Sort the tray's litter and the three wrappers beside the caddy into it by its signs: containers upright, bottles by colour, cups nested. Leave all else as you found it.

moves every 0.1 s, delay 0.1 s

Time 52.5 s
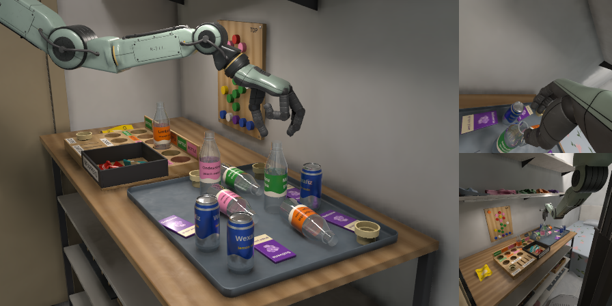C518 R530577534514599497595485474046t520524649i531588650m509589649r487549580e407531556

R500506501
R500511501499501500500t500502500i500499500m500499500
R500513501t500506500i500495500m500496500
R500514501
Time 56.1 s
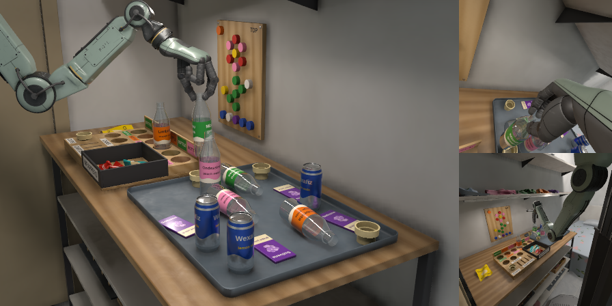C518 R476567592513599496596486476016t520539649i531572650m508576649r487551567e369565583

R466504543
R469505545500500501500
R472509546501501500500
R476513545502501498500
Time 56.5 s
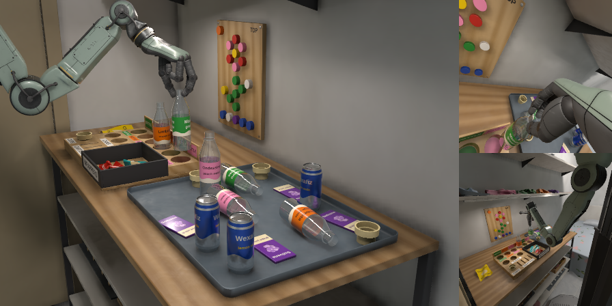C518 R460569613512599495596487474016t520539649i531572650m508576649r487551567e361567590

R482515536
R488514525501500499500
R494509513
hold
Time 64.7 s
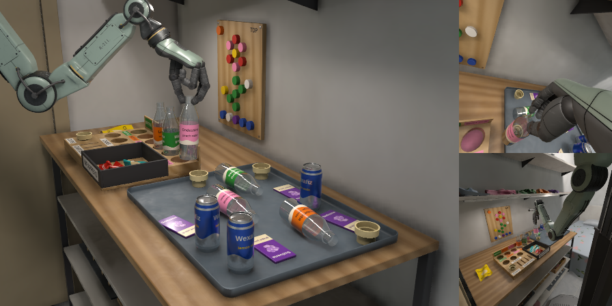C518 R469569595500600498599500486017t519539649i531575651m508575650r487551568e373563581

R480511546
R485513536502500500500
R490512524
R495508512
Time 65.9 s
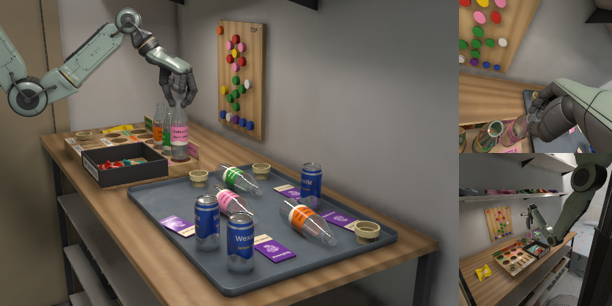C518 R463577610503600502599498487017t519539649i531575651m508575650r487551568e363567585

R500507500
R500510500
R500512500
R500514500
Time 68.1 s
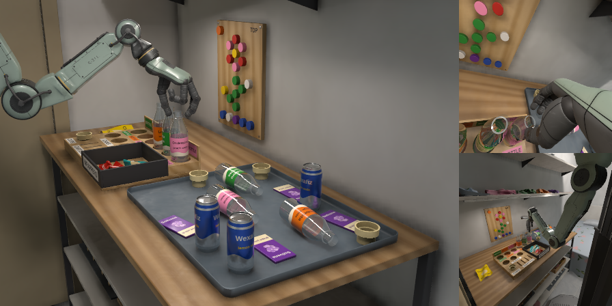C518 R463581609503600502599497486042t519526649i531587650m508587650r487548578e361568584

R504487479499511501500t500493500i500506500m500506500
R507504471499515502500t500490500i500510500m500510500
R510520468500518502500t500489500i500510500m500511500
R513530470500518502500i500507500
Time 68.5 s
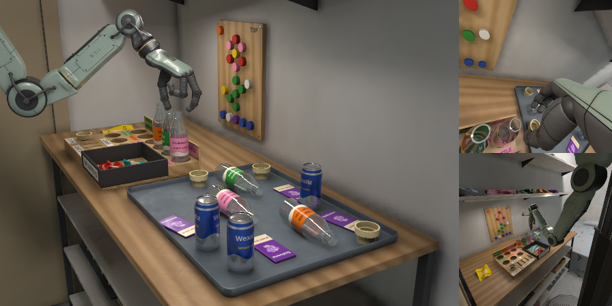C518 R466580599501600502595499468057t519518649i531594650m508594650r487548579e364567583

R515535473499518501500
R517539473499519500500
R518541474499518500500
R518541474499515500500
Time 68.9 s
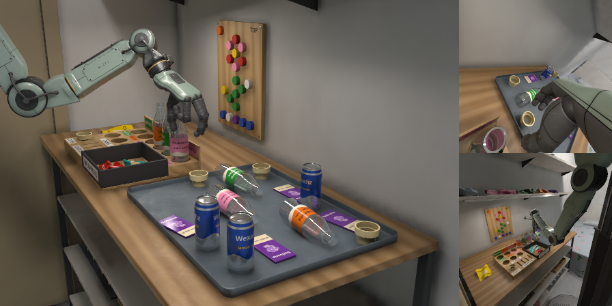C518 R473596587499600501582501442068t519512649i531599650m508600650r487548579e367566582

R516538476499512499500
R513531481499509499500
R508521488499505499500
R503510495
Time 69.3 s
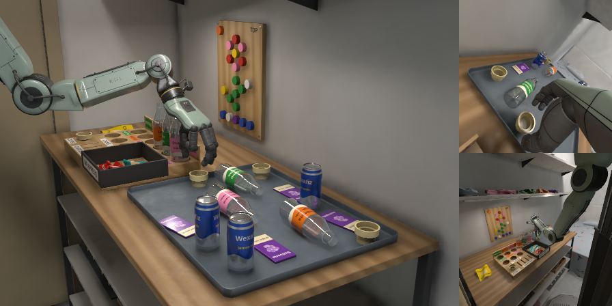C518 R479612577499600500571501429068t519512649i531599650m508600650r487548579e371564580

hold
R500499500500500499500
hold
R500502500
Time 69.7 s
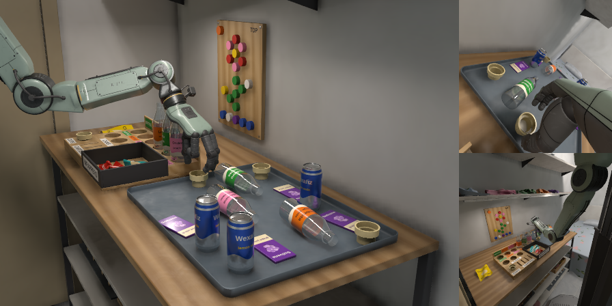C518 R480612576500600500570500429068t519512649i531599650m508600650r487548579e371564580

R500507500
R500512500t500505500i500497500m500497500
R500513500t500507500i500495500m500495500
R500513500m500495500
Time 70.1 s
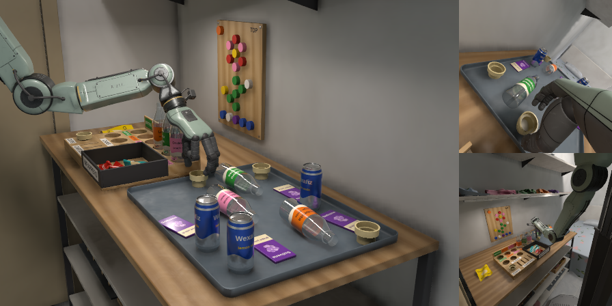C518 R480616576500600500570500429065t519515649i531598650m508599650r487548579e370564580

R499513500t500505500i500495500m500495500
R500510500t500504500i500495500m500495500
Ri500495500m500495500
Rt500503500i500494500m500495500
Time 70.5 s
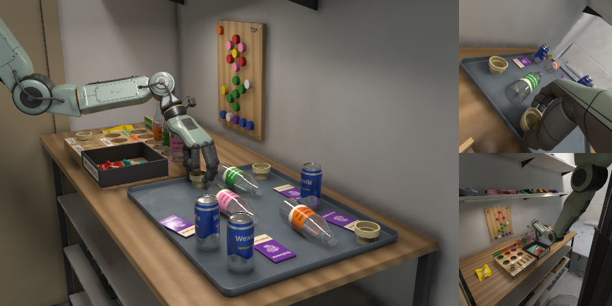C518 R480621576500600500570500429051t519521649i531591650m508591650r487548579e370564580

Rt500504500i500494500m500495500
Rt500499500i500494500m500495500
Rt500502500i500499500m500499500
Rt501506499i499498499m500499499r500500499
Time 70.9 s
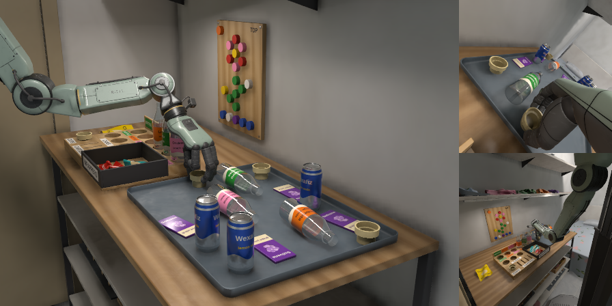C518 R480621576500600500570500429047t519520649i531586650m508587650r487548579e370564580

Rt501512498i499498499m500498499r500500496
Ri499496499m500496498
R500497500t501511499i500494499m500495499r500500496
R499489500i500493499m500494499r500500497
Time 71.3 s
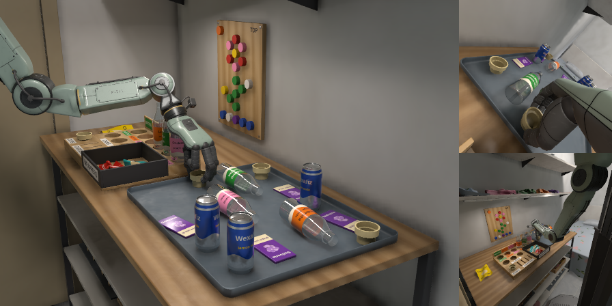C518 R480620576500600500570500429045t519524648i531587650m508588650r487548576e370564580

R495480502r500500497
R486472508500499499500r500501497
R477468514500497498500
R468470521501495497500i499495499m500496499r500501497
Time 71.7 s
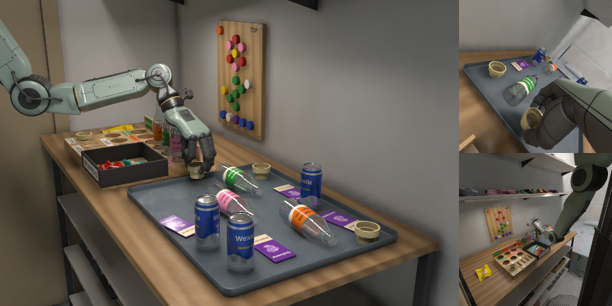C518 R476611578502600500571499430044t519523649i531586650m508587650r487549572e365567581

R461475525502494498500
R458481527501493499500r500501497
R458486528501492499500
R457490530502492499500
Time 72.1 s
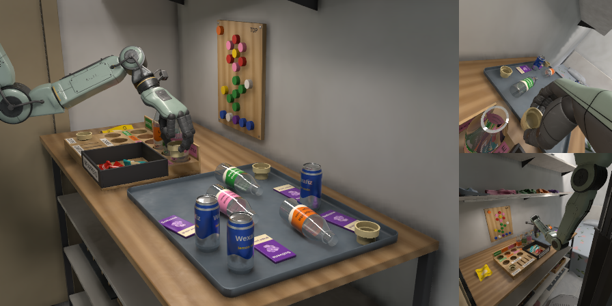C518 R459600590506600502578497437044t519523649i531586650m508587650r487550569e349572580

R457493532502491500500r500502499
R458496533501490500500
R459498534501490501500
R459499535501489501500
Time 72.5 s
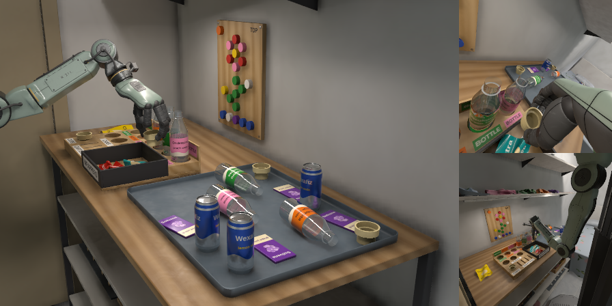C518 R440597604507600505586496448044t519523649i531586650m508587650r487552567e335575578

R460500536501488501500
R461500536500488502500
R461500537499488502500
R462501538499488502500
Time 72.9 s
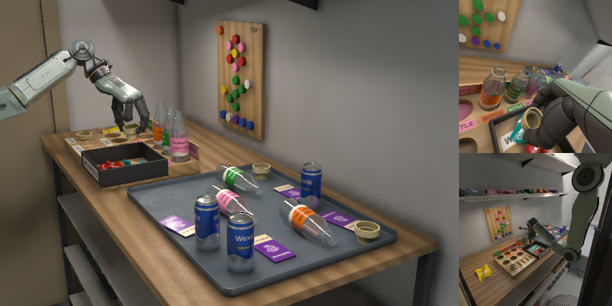C518 R422597619505600505593497464044t519523649i531586650m508587650r487552567e327576575

R462502538499487502500
R462502538499487502500
R462502539499487502500
R462503539499488502500
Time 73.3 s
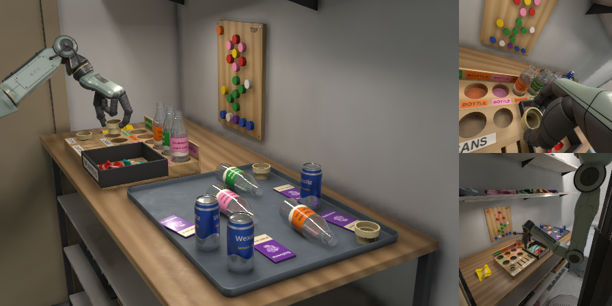C518 R403597638503600503599498485044t519523649i531586650m508587650r487552567e324576573

R462504539499488502500
R463505539499488502500
R463508539499488501500
R463511538500489501500
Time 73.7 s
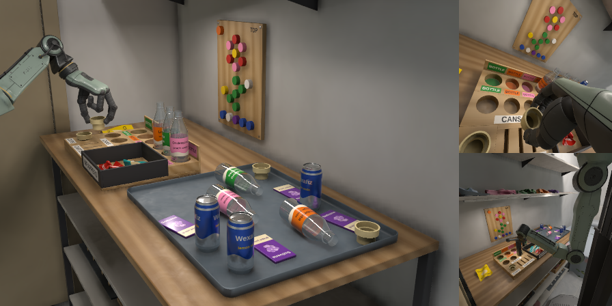C518 R387599655502600501600498502044t519523649i531586650m508587650r487552567e325576575

R467514533500491501500
R475514525499494501500
R484512516500496501500
R493507508
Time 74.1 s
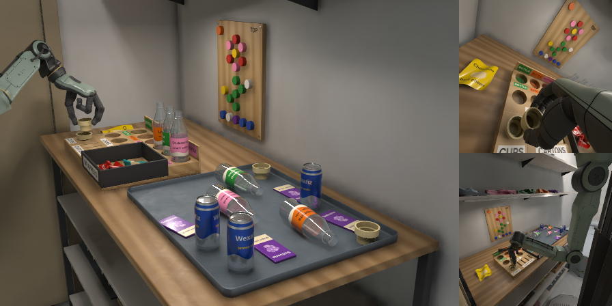C518 R375605666501600500599499512044t519523649i531586650m508587650r487552567e325576578

hold
R500500500500500501500
hold
hold
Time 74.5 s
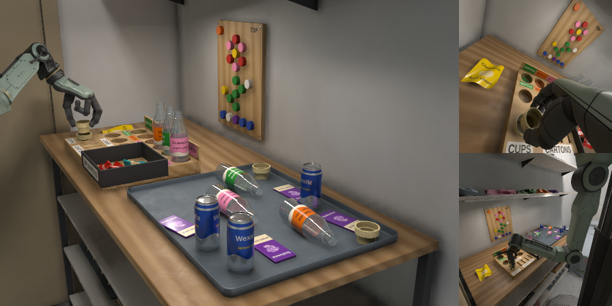C518 R375606666500600500599500513044t519523649i531586650m508587650r487552567e326576579

R499503501t500510498
R499507502500500499500
R500510502
R500511501
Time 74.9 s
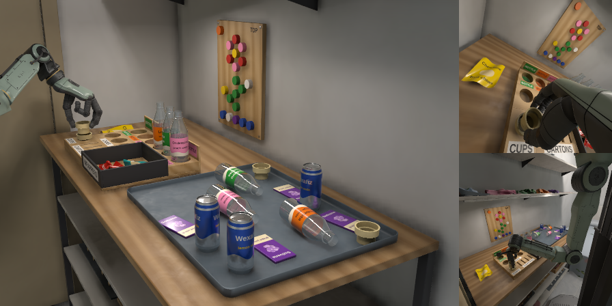C518 R375608667501600500599499513044t519523649i531586650m508587650r487552567e325576578

R500507500
hold
hold
Rt500508499i500496500m500497499
R500499500t500503500i500499500m500499500
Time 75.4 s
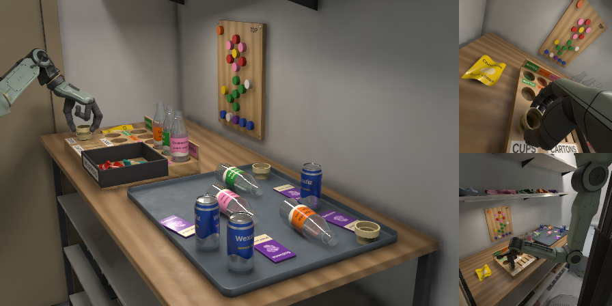C518 R375610667501600500599499513044t519523649i531586650m508587650r487552567e325576578

R500498500t500499500i500501500m500501500
hold
Rt500499500i500501500m500501500
Ri500501500m500501500
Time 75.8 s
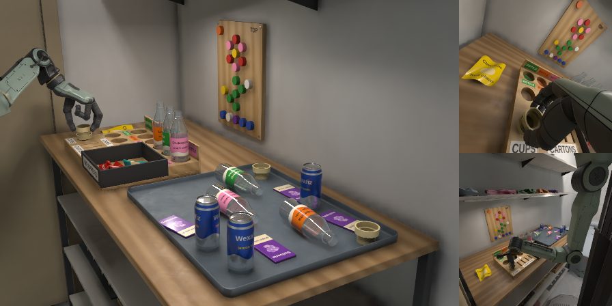C518 R375610667501600500599499513049t519521649i531588650m508589650r487552567e325576578

Rt500497500i500503500m500503500
Rt501493500i500508500m500508500r500498503
Rt501492500i500509500m500508500r500497507
R500496500t501496500r500497508
R500488500t500499500r500498508
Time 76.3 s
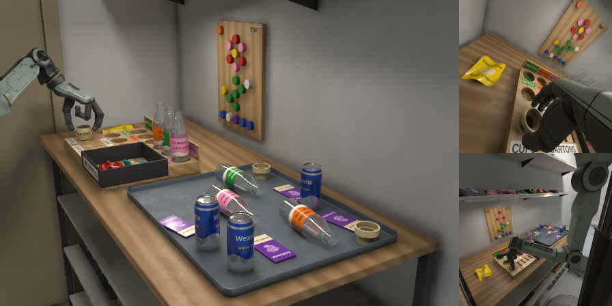C518 R375608667501600500599499513064t519514649i531597650m508597650r487549575e325576578

R502481507500498500500
R507479520500494500500r500500504
R511485534499490500500
R514497543499486501500
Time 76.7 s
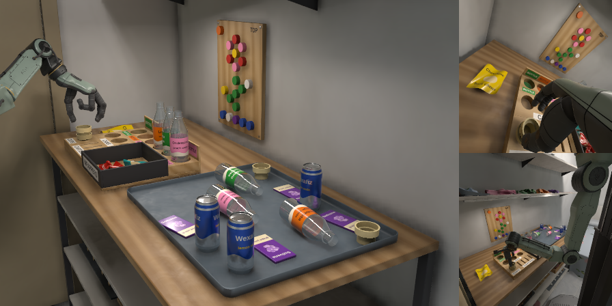C518 R378601678501600499597499524064t519514649i531598650m508598650r487548579e328575587

R516507547500485501500t500504500i500497500m500496500
R516513548500485500500t500505500i500495500m500494500
R515515547501486499500t500505500i500495500
R514517546502486500500t500504500i500496500m500496500
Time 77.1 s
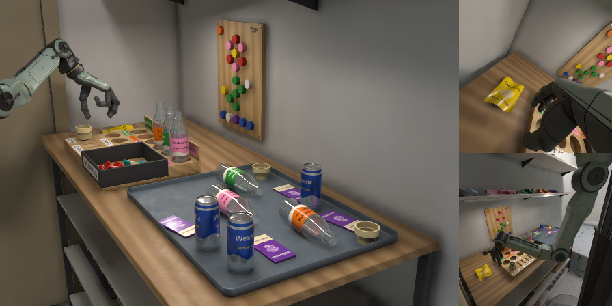C518 R385607699500600499589500545054t519519649i531593650m508592650r487548580e333571601

R514520545502487500500m500498500
R514523544501489500500t500499500
R513523537501491500500t500499500i500499500
R510520527502494500500t500501500
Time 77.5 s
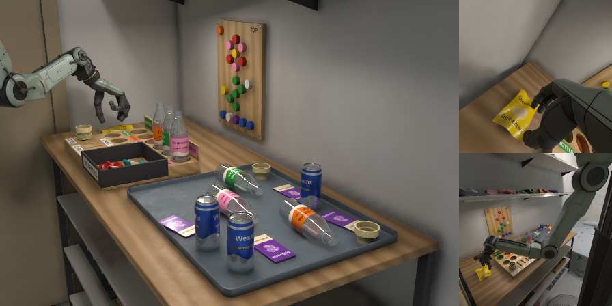C518 R390615715500600498582501558052t519520649i531591650m508591650r487548580e339566614

R505514516502496500500
R501506507
hold
hold
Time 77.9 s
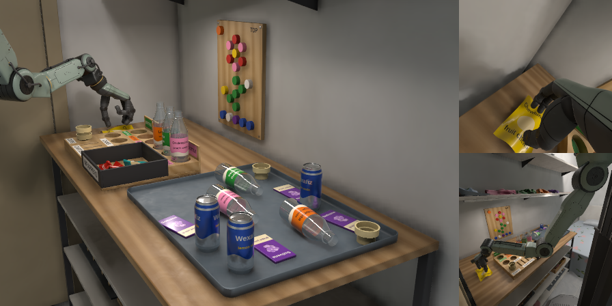C518 R392619719500600500580500561050t520521649i531591650m508591650r487548580e341564617

R499505501
R498511502501501500500
R498513502
R499513501t500502500i500497500m500498500
